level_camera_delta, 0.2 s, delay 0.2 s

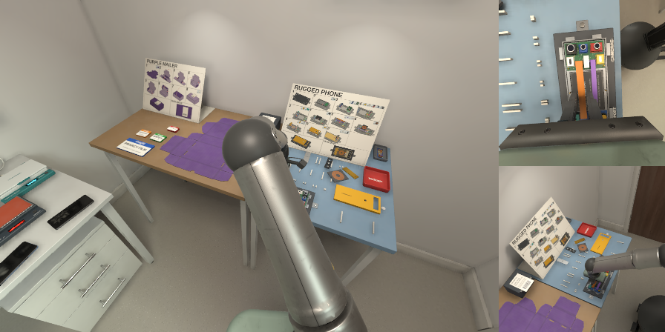R 133 658 543, 19 98 -8, -39 0 -92, 18. Base. Camera 691, 0 70 71, 100 0 0

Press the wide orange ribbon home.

R502494499501501503501
